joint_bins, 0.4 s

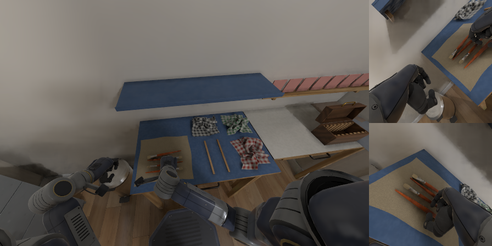R joints -34 4 -25 103 -32 -85 56, 357 43 809, 5 0 -100, 100 -1 5, 7, tips 18 31 106, 18 62 107, 7 44 65, -10 41 58, -22 41 53. L joints 2 -11 31 127 35 -86 -39, 354 273 874, 8 -2 -100, -96 26 -8, 7, tips 18 -31 106, 18 -63 108, 7 -43 74, -10 -40 66, -21 -39 60. Torso joints 584. Base. Head -9 49. Camera 109 -11 1442, 65 -10 -75, -15 -99 0

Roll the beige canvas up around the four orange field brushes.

127 134 128 137 130 115 122 21 128 128 128 128 127 128 128 128 132 128 128 131 129 127 130 128 128 128 128 128 128 128 19 128 128 128 128 128 128 128 128 128 128 128 128 128 128 128 128 128 128 128 128 128
